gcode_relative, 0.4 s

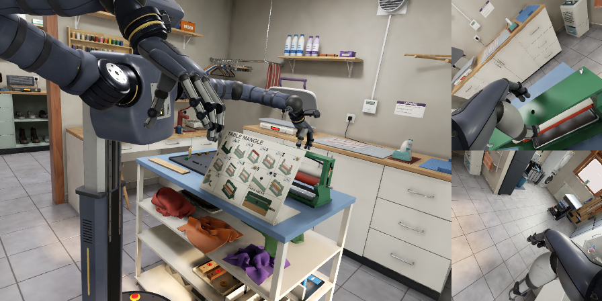R 393 -444 416, 0 0 -100, 100 0 0, 96, tips 15 -12 123, 21 106 124, 4 106 125, -13 107 122, -28 104 102. L 604 461 229, 0 1 -100, -52 -85 -1, 58, tips 15 -10 125, 24 -83 125, 6 -82 126, -10 -40 66, -22 -39 59. Base. Camera 579 -872 499, -24 94 -24, 96 27 10

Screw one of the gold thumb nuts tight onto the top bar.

T2 G91 G1 X-65.9 Y45.9 Z32.7 A-8.9 B-8.6 C6.1 S37.9
T2 M100 (thumb) 0.1 -3.7 0.1
T2 M100 (index) 0.0 5.1 0.1
T2 M100 (middle) 0.0 3.5 0.0
